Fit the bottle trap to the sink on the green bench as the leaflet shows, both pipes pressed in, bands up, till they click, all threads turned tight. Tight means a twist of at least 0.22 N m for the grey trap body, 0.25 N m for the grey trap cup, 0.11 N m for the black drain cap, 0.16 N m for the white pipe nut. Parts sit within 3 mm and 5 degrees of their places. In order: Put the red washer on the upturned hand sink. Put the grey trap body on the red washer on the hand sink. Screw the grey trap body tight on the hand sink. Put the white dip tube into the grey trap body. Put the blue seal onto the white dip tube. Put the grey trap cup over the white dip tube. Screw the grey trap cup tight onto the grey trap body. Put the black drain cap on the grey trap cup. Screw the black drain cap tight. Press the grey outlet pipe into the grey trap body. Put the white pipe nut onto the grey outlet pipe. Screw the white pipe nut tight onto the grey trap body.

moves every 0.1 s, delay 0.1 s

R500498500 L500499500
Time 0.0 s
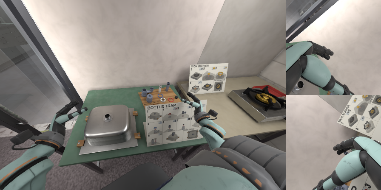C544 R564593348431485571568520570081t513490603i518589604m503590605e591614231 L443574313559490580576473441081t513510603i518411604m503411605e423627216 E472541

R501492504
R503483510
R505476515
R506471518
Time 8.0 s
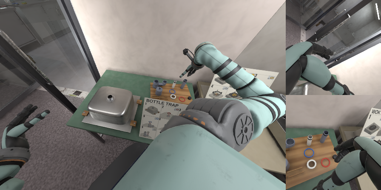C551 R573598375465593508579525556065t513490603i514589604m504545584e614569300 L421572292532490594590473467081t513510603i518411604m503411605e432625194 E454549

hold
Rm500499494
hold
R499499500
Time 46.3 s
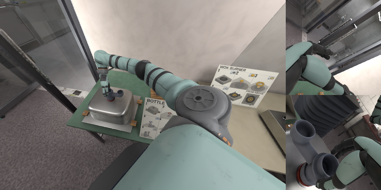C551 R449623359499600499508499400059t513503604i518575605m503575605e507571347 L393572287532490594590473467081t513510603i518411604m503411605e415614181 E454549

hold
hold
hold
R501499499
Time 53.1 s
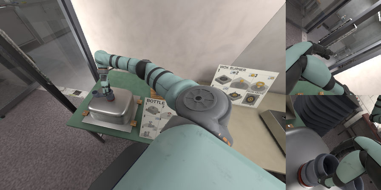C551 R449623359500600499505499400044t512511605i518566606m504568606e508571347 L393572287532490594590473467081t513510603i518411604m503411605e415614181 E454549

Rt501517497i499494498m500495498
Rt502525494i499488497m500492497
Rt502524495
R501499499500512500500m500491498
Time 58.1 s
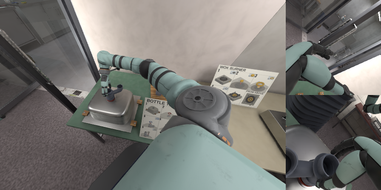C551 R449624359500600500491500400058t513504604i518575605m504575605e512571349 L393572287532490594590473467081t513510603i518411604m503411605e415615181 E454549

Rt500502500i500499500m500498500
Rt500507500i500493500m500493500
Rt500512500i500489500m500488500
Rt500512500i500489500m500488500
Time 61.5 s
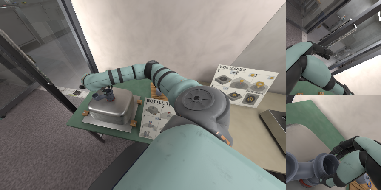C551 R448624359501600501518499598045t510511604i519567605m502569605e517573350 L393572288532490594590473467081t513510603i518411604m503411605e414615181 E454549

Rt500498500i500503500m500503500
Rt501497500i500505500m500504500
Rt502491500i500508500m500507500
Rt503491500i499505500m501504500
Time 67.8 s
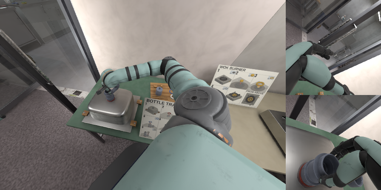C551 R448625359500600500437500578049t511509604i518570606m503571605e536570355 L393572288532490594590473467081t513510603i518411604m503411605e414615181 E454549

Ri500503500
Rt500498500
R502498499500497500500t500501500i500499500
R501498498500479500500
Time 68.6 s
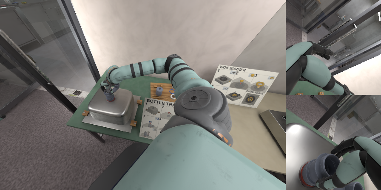C551 R448625358501600500405501530059t513503604i518575606m503575605e543565356 L393572288532490594590473467081t513510603i518411604m503411605e414615181 E454549

R501497501500450501500
R500497500500450501500
R500498499499449501500
R501498499499449500500
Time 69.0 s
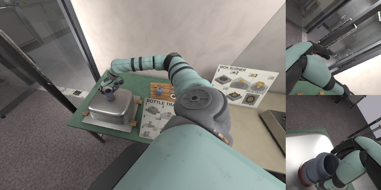C551 R449625359500600501410501456059t513503604i518575606m503574605e536568355 L393572288532490594590473467081t513510603i518411604m503411605e414615181 E454549

R501498499499449500500
R500498498499449500500
R500497498500450500500
R500497499501450499500
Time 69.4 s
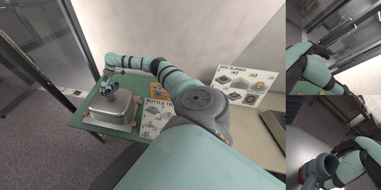C551 R449625358499600499466499406059t513503604i518575606m503574605e517571351 L393572287532490594590473467081t513510603i518411604m503411605e415615181 E454549

R501498499501453499500
R501498498501471499500
R501498498501489499500
hold
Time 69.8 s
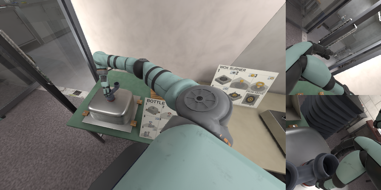C551 R449625359500600499519499402059t513503604i518575606m503574605e504569346 L393572287532490594590473467081t513510603i518411604m503411605e415615181 E454549

R502498500500500500500
hold
Rt500503500i500498500m500497500
Rt500509500i500493500m500492500
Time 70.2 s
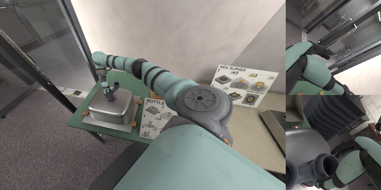C551 R449625359500600499519499402059t513503604i518575606m503574605e503569346 L393572287532490594590473467081t513510603i518411604m503411605e415615181 E454549

Rt500512500i500489500m500488500
Rt500512500i500489500m500489500
Rt500499500i500495500m500497500
Rt500503500
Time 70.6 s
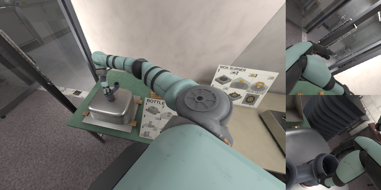C551 R449624359500600499519499402044t513510605i518566606m503567606e503569346 L393572287532490594590473467081t513510603i518411604m503411605e415615181 E454549

Rt501513498i500492498m501495498
Rt501523496i499486497m501492497
R501499500501504500500t501525494i499484496m501490497
R501499499501522500500t501526494i499484497m500488497
R501499499500541500500t502525494
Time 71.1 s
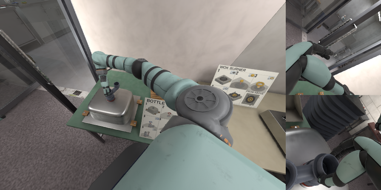C551 R449624359500600500512500401042t513512604i518564605m504568606e507569348 L393572288532490594590473467081t513510603i518411604m503411605e415615181 E454549

R501500499500551501500
R501500499500554501500
R501500500500556501500
R500500500501556500500
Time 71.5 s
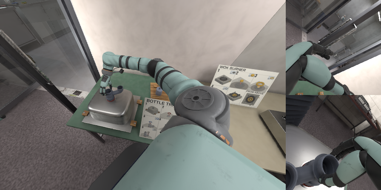C551 R448625358500600500440500420042t512512604i518564605m502568606e530572354 L393572287532490594590473467081t513510603i518411604m503411605e414615181 E454549

R500500500501555500500
R501501500500555500500e529488503
R501501500500554500500
R501501499500553500500
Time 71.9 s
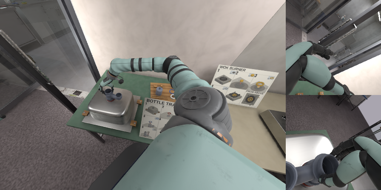C551 R448624359501600500400501492042t512512604i518564605m502568606e543567356 L393572288532490594590473467081t513510603i518411604m503411605e414615181 E454549

R501501499500553500500
R501500500500554500500
R501500500500554500500
R500500500501551500500
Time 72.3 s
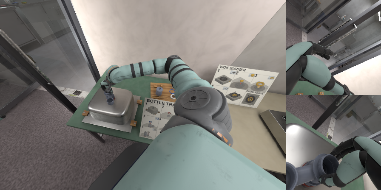C551 R448625359500600500425500566041t512512604i518564605m502568606e538571354 L393572288532490594590473467081t513510603i518411604m503411605e414615181 E454549

R500499499501532499500
R501499499500512499500
Rt504525495
R501499499t504519497i499489498m502490498
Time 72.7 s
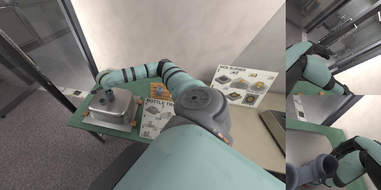C551 R448625359500600501456499590041t512512604i518564605m502568606e532573354 L393572288532490594590473467081t513510603i518411604m503411605e415615181 E454549

Rt503514498i500492498m501492498
Rt501506500i500497500m500497500
Rt499500500i499500500m500501500
Rt499499500i500501500
Rt500499500i500502500m500502500
Rt500498500i500502500m500503500
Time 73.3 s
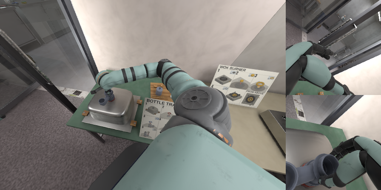C551 R448625359500600500456500590045t511510604i518566605m502569606e532573354 L393572288532490594590473467081t513510603i518411604m503411605e415615181 E454549

Rt500495500i500505500m500506500
Rt501493500i500510500m500508500
Rt501495500i500508500m501504499
Rt501498500i500504500
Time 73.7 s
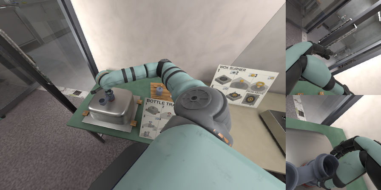C551 R448625359500600500456500590059t512504605i518574605m502576606e532573353 L393572288532490594590473467081t513510603i518411604m503411605e415615181 E454549

R501499499500497500500
R501499499500479500500m500499500
R501499499500459500500
R502498499500448500500
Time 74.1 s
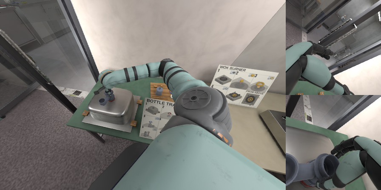C551 R448625359501600500431500572059t512503605i518575605m503575605e538571354 L393572288532490594590473467081t513510603i518411604m503411605e415615181 E454549

R502498499499444500500
R502498499499446501500
R501497500500449502500
R500497501500449501500
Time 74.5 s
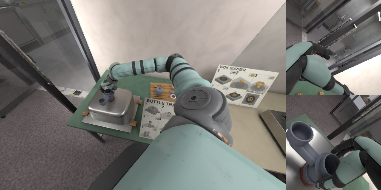C551 R449625358501600501400501499059t513503605i518575605m503575605e543566355 L393572288532490594590473467081t513510603i518411604m503411605e414615181 E454549

R500497500499446501500
R500497498498444501500
R500498498499444501500
R500498499499445500500
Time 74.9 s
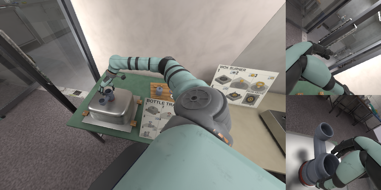C551 R449625358500600500433500426059t513503605i518575605m503574605e530571354 L393572288532490594590473467081t513510603i518411604m503411605e414615181 E454549

R501497499500446500500
R500497498500461500500
R500498498500483499500
hold
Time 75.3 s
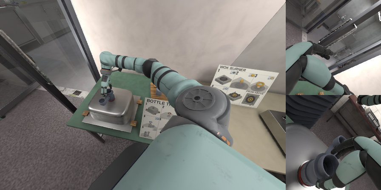C551 R449625358499600499482499402059t513503605i518575605m503574605e515571350 L393572287532490594590473467081t513510603i518411604m503411605e415615181 E454549

hold
hold
hold
Rt500504500i500496500m500496500
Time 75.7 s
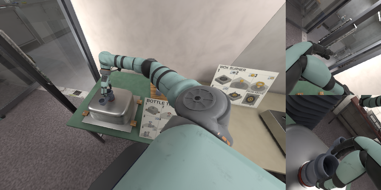C551 R449625358500600499482499402059t513503605i518575605m503574605e514571350 L393572287532490594590473467081t513510603i518411604m503411605e414615181 E454549

Rt500509500i500490500m500490500
R501498499t500512500i500488500m500488500
Rt500511500i500489500m500489500
Rt500498500i500495500m501500500
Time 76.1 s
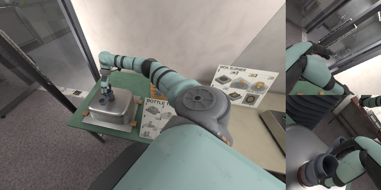C551 R449625358500600499482499402044t512510605i518565606m503567606e514571350 L393572287532490594590473467081t513510603i518411604m503411605e415615181 E454549

Rt501505499m501497498
Rt501516498i499491498m501494498
Rt502525495i499485496m500491497
R501499500501506500500t502525495i499484496
R501499499501525500500t502526495i500484497m500488498
R501499499500543500500
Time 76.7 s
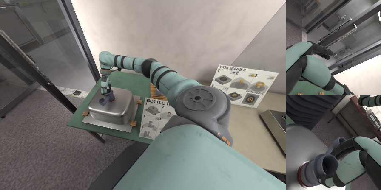C551 R449625358500600500473500404041t512511604i518564605m503566605e519571352 L393572287532490594590473467081t513510603i518411604m503411605e415615181 E454549

R501500499500551500500t503525494i499484496m500494499e549499509
R501500499500553501500
R501500500501554501500
R500500500501553500500
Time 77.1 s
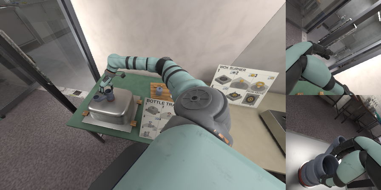C551 R448625359500600500414500449040t511512604i518564605m503564605e538569355 L393572287532490594590473467081t513510603i518411604m503411605e414615181 E454549

R500500499500551500500
R500500498499549501500
R500500498500550500500
R500500499500553500500
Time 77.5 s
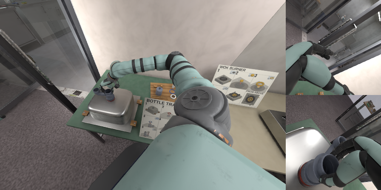C551 R448625359500600500403500523040t511512604i518565605m503565605e542565356 L393572288532490594590473467081t513510603i518411604m503411605e414615181 E454549

R500500500500554501500
R500500500501554500500t504524495i499482497m501492499
R500500500501553499500
R500499500500547500500
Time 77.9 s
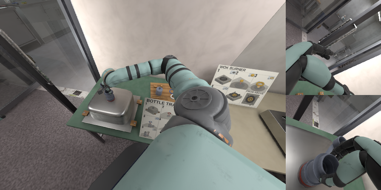C551 R448625359500600500450500587040t512512604i518564605m503564605e531571354 L393572288532490594590473467081t513510603i518411604m503411605e414615181 E454549

R500499499500529500500
hold
hold
hold
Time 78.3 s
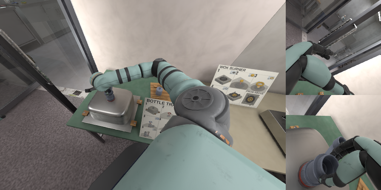C551 R448625359500600501483499599040t512512604i518564606m503564605e525572353 L393572288532490594590473467081t513510603i518411604m503411605e415615181 E454549

R500499499t503519496i500487497m500495498
Rt501507499i500496499m500498499
Rt500499500i500501500m500501500
Rt500499500i500501500m500501500
R500499499t500498500i500502500m500502500
Rt500498500i500502500m500502500
Rt501495500i500506500m500506500
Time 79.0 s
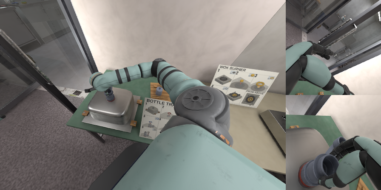C551 R448625359500600500483500599045t511509604i518566605m503566605e525572353 L393572288532490594590473467081t513510603i518411604m503411605e414615181 E454549

Rt501494500i500508500m501511500
Rt501496500m501512500
Rm501507500
R501499499500497500500m500500501
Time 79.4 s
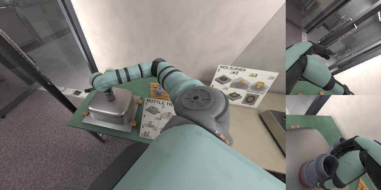C551 R448625359500600500483500599059t512504604i518574605m504577605e525572353 L393572288532490594590473467081t513510603i518411604m503411605e415615181 E454549

R501499499500477500500m500497500e517496504
R501499499500456500500
R502498499500446500500t500501500
R503498499500443501500
